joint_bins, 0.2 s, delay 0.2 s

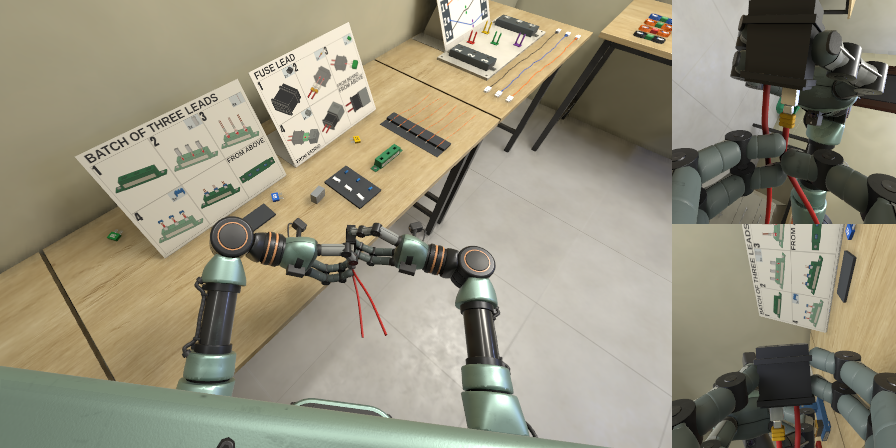R joints 1 -3 91 85 -78 94, 469 7 174, 20 98 -4, -3 -3 -100, 33, tips 0 -25 145, 12 26 146, -12 25 146. L joints -5 -5 115 60 -95 112, 399 4 182, 9 -91 -41, 10 -40 91, 0, tips 0 7 129, 12 -7 131, -12 -5 131. Torso joints 755. Base. Camera 124 8 725, 57 7 -82, 11 -99 0

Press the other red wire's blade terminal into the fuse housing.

128 128 128 128 128 128 37 128 132 125 128 124 126 128 123 126 125 126 131 126 127 127 0 128 128 128 128 128 128 128 128 128 128 128 128 128
